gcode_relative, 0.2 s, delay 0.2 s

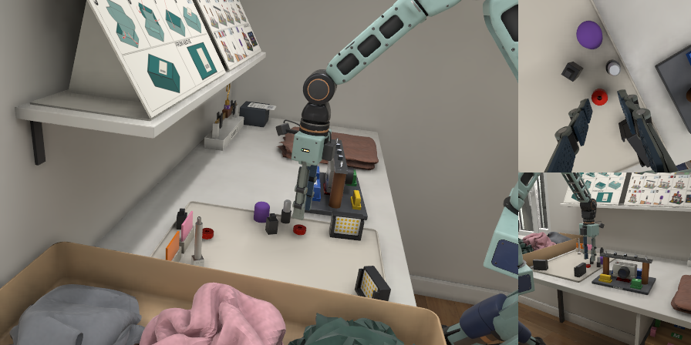R 489 161 74, 1 0 -100, 21 -98 0, 45. Base. Camera 81 995 530, 50 -78 -38, -82 -57 9

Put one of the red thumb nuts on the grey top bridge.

G91 G1 X0.2 Y0.2 Z-0.7
